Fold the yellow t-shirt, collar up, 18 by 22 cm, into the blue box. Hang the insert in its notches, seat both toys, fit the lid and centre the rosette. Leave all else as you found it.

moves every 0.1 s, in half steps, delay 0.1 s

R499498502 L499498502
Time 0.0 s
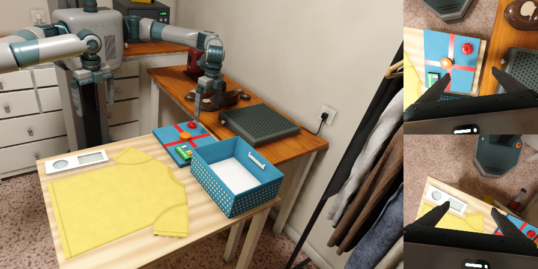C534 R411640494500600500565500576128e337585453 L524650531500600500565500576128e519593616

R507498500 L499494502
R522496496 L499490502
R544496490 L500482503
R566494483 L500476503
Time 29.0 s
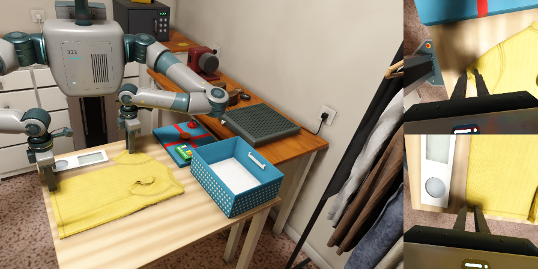C534 R389685428500600499553499415020e305608418 L445685489500600500553500415022e528620500

R502506497 L505506496
R502506497502500501496 L505506496500500500496
L503506495
R501506498500500500497 L503506495498500499496
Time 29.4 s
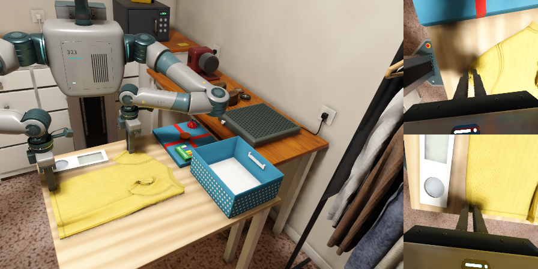C534 R389685427500600499553499415012e306608417 L445685488500600500553500415014e529620500

R502506497 L503506495
R502506497500500500497 L503506495498500499497
L503506495
R502506497 L503506495
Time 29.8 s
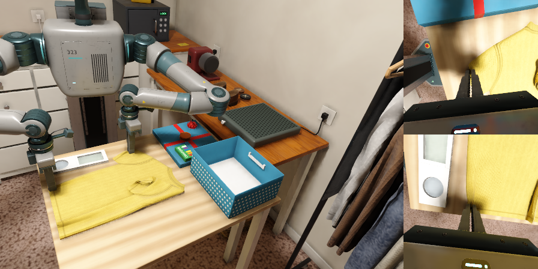C534 R389685426500600499553499415006e306608417 L445685487500600500552500415005e529620501

hold
L504506498501500498495
R502506501500500500490
hold
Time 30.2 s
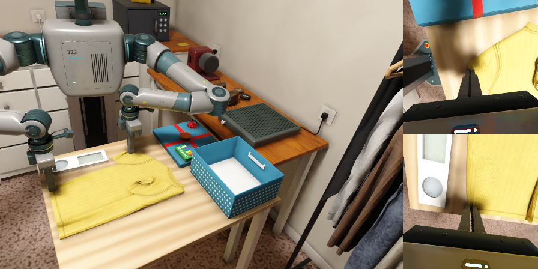C534 R390685426500600499553500415006e306608417 L446685487500600500552500415002e529620501

hold
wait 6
R502506501502500501500 L500502500
R502504501 L500498500500500500500
R502500501 L501492498502500501500
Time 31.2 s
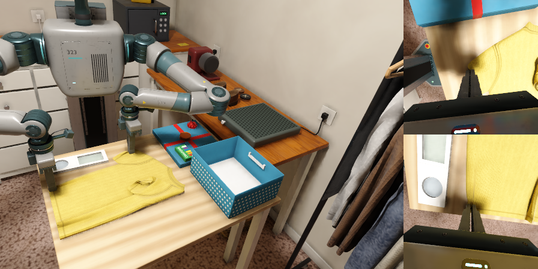C534 R390685426500600499553500415005e306608417 L446684487500600500552500415002e529620501

R500498500503500500500 L501484498
R500496500504500501500 L501478498503500502500
R500492500 L501474498503500502500
R502490501503500502500 L503470495503500502500
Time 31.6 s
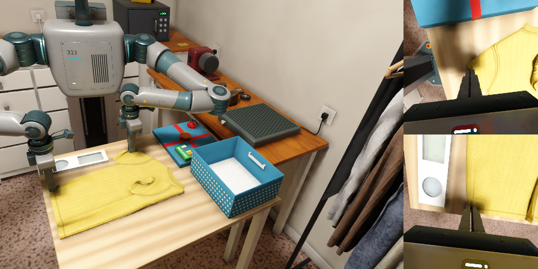C534 R390684426499600502553502415005e306607417 L446682486499600502552502415002e530618501

R503486500503500502500 L505468493505500503500
R503486500505500503500 L507464490
R501484498505498503500 L508464489505500503500
R502484497507498505500 L510462485505500503500
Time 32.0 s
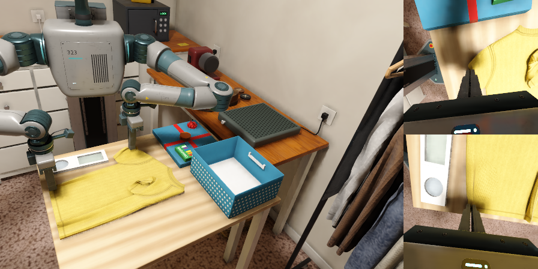C534 R390682425498600504552505415005e307606417 L447677484497600504552505415002e531614501

R503484495507500505500 L514460480507500505500
R505484493507500505500 L515460476508500503500
R506484492505500503500e513486495 L517462473506500502500
R507484490505500503500 L519464470506500502500
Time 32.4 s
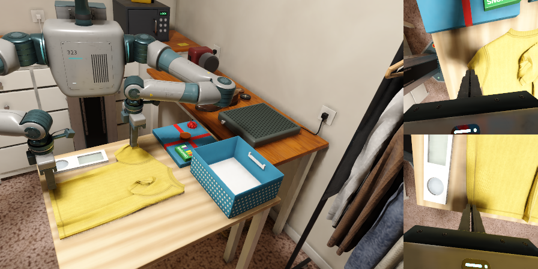C534 R391680424495600508553509415005e309605416 L450670481495600508552509415002e533609502

R506486492505500503500 L520466468505500503500
R507486490505500503500 L523468465505500503500
R507486490505500503500 L524470463505500503500
R508488489505500503500 L525472459505500503500
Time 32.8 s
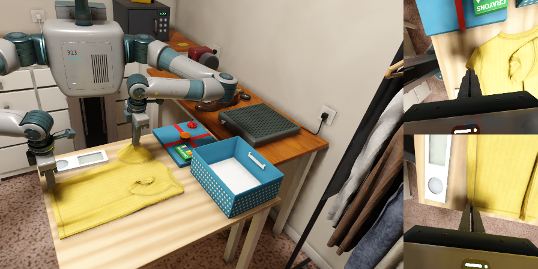C534 R392677422493599511552513416005e312603415 L453664475493599511552513416002e534605503

R508490489507500505500 L526474457505500503500
R507490487507500505500 L527478455505500503500
R508490486507500505500 L527480455505500503500
R508490486506500502500 L528482454505500503500
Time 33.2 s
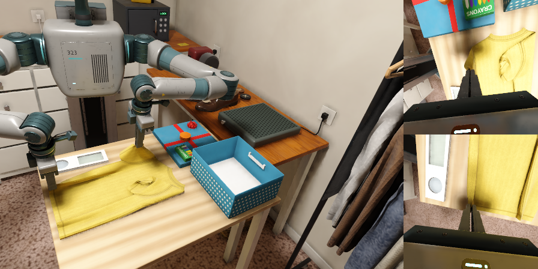C534 R394676420491598515552517416005e315602415 L458660467491599515552517416002e534603504

R509492487505500503500 L528484454505500503500
R509494487505500503500 L531490453506500502500e496490492
R509496487505500503500 L531494453506500502500
R508498486505500503500 L529500452506500502500
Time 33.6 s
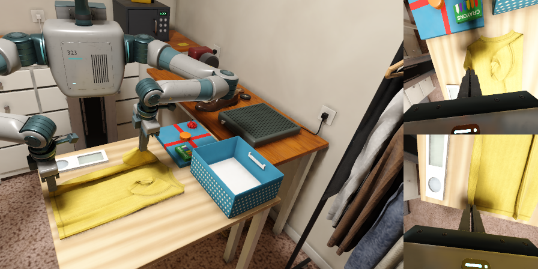C534 R395675418489598517552521417005e318602414 L462658460489598518551521417002e534602503

R508498486505500503500 L529502452505498503500
R508500489505500503500 L529506452505498503500
R508502489507500505500 L528508454505500503500
R508502489 L527510455
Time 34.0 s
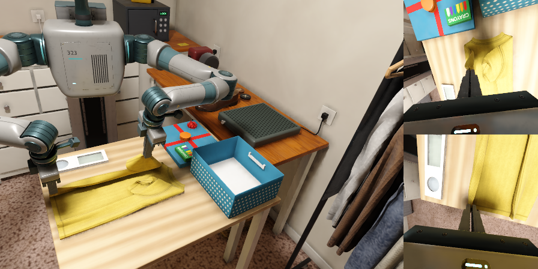C534 R397675415487597521551524418005e322602414 L468659452487597522551526418002e532602501

R508504486505500503500 L526512457503500502500
R507504487505500503500 L527516458505500503500
R507504490508500503500 L526518460505500503500
R507506490508500503500 L522522462505500503500
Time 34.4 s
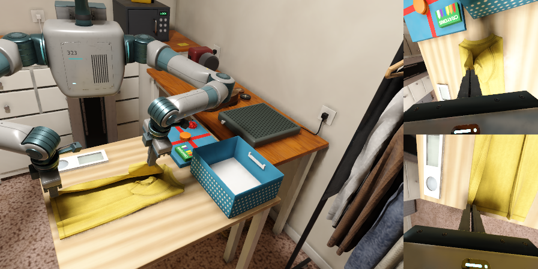C534 R398676412484596524550529419005e325603413 L473661443484595525550530419002e530603498

R507506490505500503500 L521522463503500502500
R507506490505500503500 L519524467506500502500
R506506492505500503500 L519526470506500502500
R504508491505500503500 L519530474506500502500
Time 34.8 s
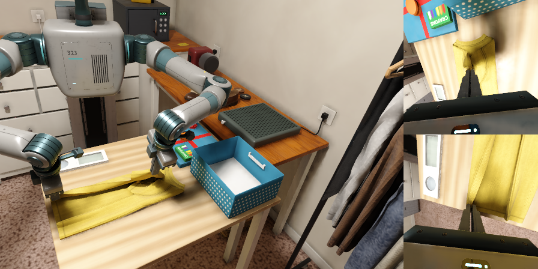C534 R400677410483594528550533420005e329604413 L477665436482594529550534420002e527605494

R505510493505500503500 L516532474503500502500
R503510495505500503500 L514532480503500502500
R502508497505500503500 L512530484503500502500
R501508498505500503500 L508528489505500503500
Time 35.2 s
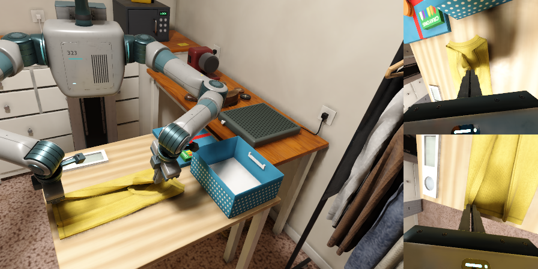C534 R401679409481593531549536421005e332605413 L480670432481593531549537421002e523608491

R501508498505500503500 L504526491
R500508500505500503500 L505526493503500502500
R500506500 L503522495503500502500e483510486
R500504500503500502500 L502520497e487504488
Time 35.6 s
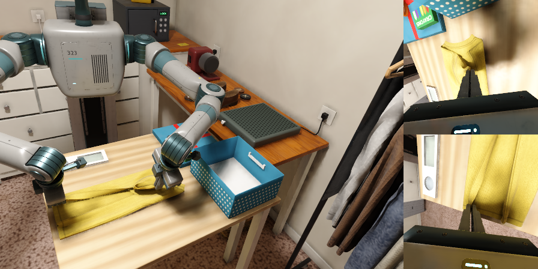C534 R401680408479592534548540422005e335606413 L481676430479592534548540422002e521611489

R500504500 L500516497502500501500e487506488
L500512500502500501500
R499502502502498501500 L499510502
L500506503
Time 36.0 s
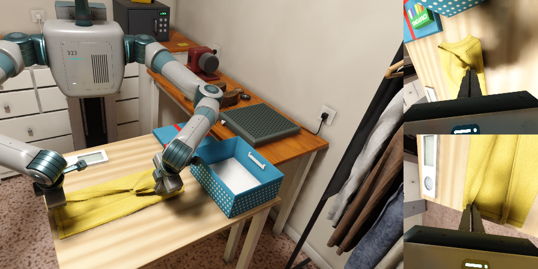C534 R401681408478591535548541422005e336607413 L481679429478591535548542423002e520612488

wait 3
L499498502
hold
R498498503 L497498505
R497498505 L494498508
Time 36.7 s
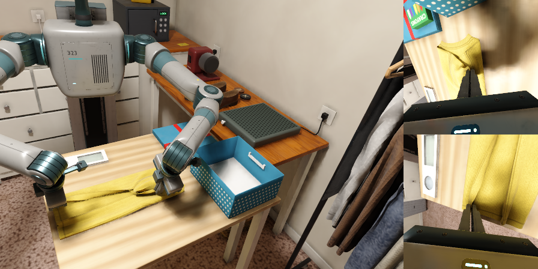C534 R401682408477591535548542423005e337607413 L482680429478591536548542423002e519613488

R495498507 L493498513
R497498508 L493498513
R497500508 L493500513
R498500506500500500510 L492500511500500500510
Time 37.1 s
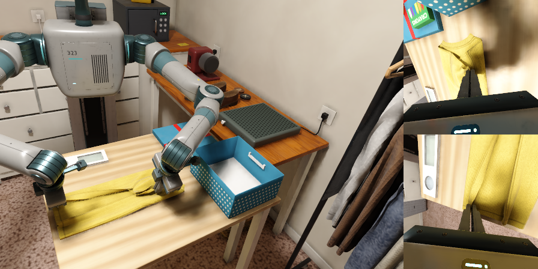C534 R401682409477591535548542423005e336607413 L481680431478591535548542423002e520613489

R497500505500500500507
L497498505
hold
R499498502500500500512 L499498502500500500512
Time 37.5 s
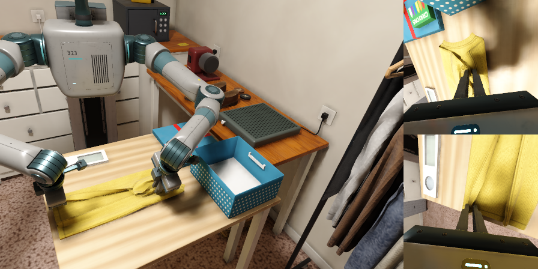C534 R400682409477591535548542423012e336608413 L480680432478591535548542423012e521613489

hold
hold
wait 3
R500498500497500498500 L500498500497500498500
R502500497493500495500 L501500498493500495500
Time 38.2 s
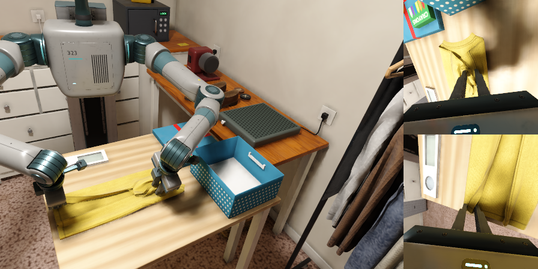C534 R400682409477591535548542423024e336608413 L480680432478591536548542423024e521613489

R502500494490500493500 L502500497490500493500
R503500492487500491500 L503502495486500492500
R503502490481500489500 L506502492483500490500
R507502487478502487500 L507502490479500488500
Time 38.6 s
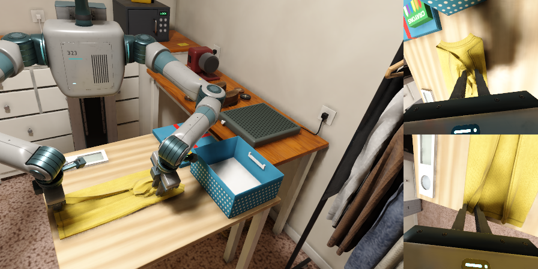C534 R401682408480593531549537421024e333607413 L480680431481593531549536421024e522613490

R508502486474500484500 L509502487474500484500
R509500484473500483500 L509502484473500483500
R510500483473500483500 L512500484471500482500
R511500481471500482500 L510498483470500484500
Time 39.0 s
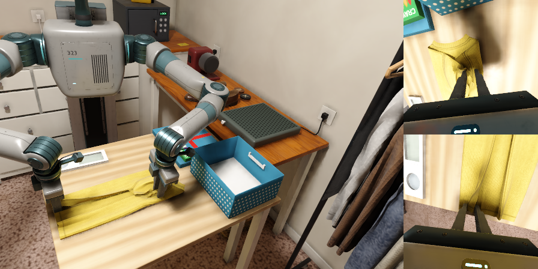C534 R402683406489598518552521417024e327606413 L482681429489598518552521417024e526612494

R511500481473500483500e468494504 L511498481470500484500e517490517
R510498483473500483500 L511498481472500485500
R512496484476500485500 L511498481476500485500
R511498481480500486500 L512498484481500489500
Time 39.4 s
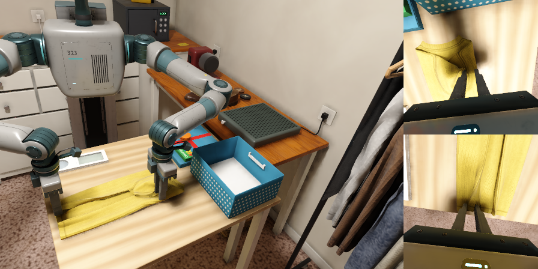C534 R404683402500600499553499415024e321605414 L484681425500600499553499415024e529610497

R514498480485500490500 L513498482486500492500
R512498479490500493500 L513498482490500493500
R510498483492500494500 L510498483492500494500
R507496487493500495500 L508496486493500495500
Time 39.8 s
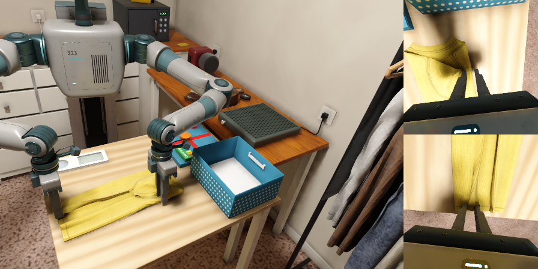C534 R407683398506599491553489416024e319605414 L486681422506599491553489416024e530610499

R503490495497500498500 L504490491497500498500
R501482498502500501500 L501484496502500501500
R502472501 L496474495503500502500
R500462500505500503500 L493464495505500503500
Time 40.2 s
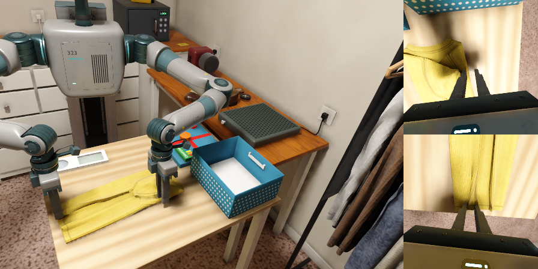C534 R407681397507599490552488416024e319605414 L487680420507599490552488416024e530609498

R499454502505500503500 L493458495505500503500
R498450503 L492454497
R499454504503500502500 L492458497503500502500
R499458504503500502500 L491462499503500502500
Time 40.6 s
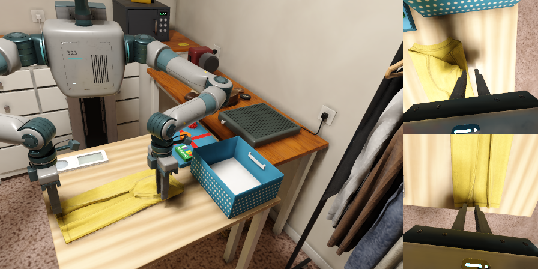C534 R407675397505600492553491415024e320601414 L486674419505600492553491415024e529606496

R500464503 L494468498
R499472502 L494474498
R499482502502500501500 L496482499
R499490502
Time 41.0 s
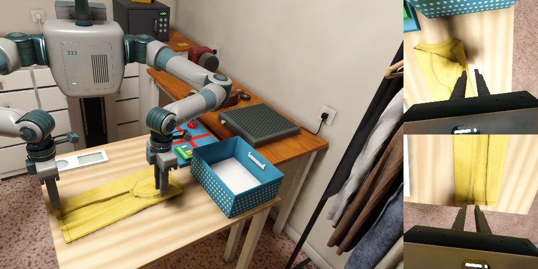C534 R407668397504600494553492415024e320598414 L485668418504600494553492415024e528603495

hold
hold
R499498504500504500500 L497498498502504501500
R498498506500510500500 L493498495502510501500
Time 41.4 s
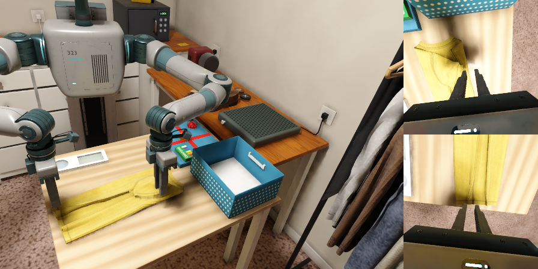C534 R407668397504600494553493415024e320597414 L485668418504600494553493415024e527603495

R496498509500516497500 L490498490501516498500
R493498510500520497500 L487498488501520498500e482496480
R491498513500526497500 L482498484501526498500e481492479
R492498514501530498503 L478498479502530501503
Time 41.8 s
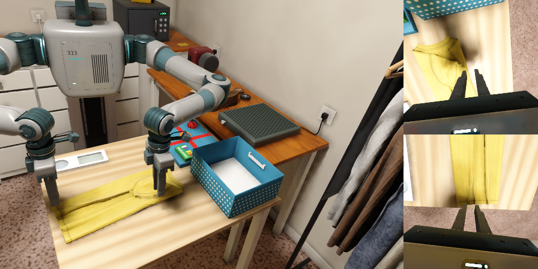C534 R407668398504600494546493411024e319597414 L484668416504600494546493412024e526603493

R491498516501534498500 L473498476502534501500
R493498517502538497500 L470498474502538501500
R492498519501542496500e489502502 L465498470501542498500
R489500519501544496500e489500502 L462498468501546498500
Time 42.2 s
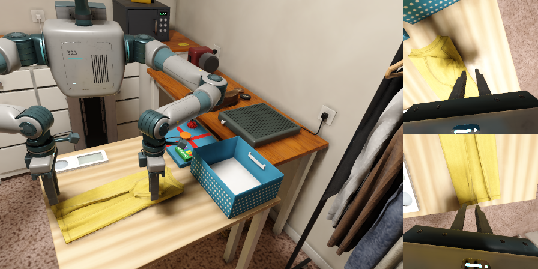C534 R405668400504600494528493404027e318598414 L480668412502600495528495404027e522602489

R489500519501546496500 L459498468501548498500
R492500519502548497500 L456498469502548501500
R493500517502548497500 L456498469502546501500
R493500517501548496503 L453498469502546501503
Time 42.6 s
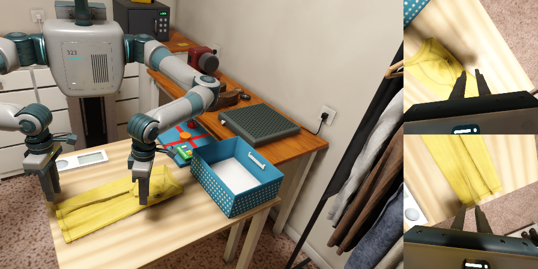C534 R404668403505600493497493400027e316598414 L472668406501600496497496400027e515601483

R492500514501546496500 L452498468501548498500
R493500513501548496500 L450498470501548498500
R493500513501548496500 L449498468501548498500
R495500511501548496500 L450500470503546500500
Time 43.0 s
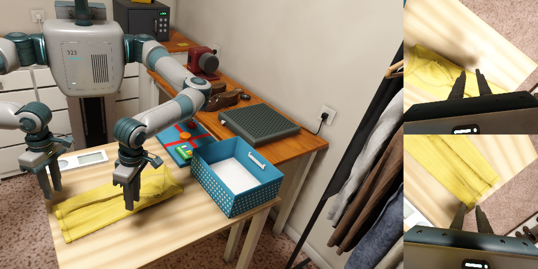C534 R402668406505600492469494405030e314599415 L464668400500600498469498405030e507601476

R497500510502546497500 L448498470502548501500
R499500509502546497500 L448498470500548500503
R500502507501546496503e503502500 L446498469500548500500
R501502506501546496500 L446498469501546498500e427496465
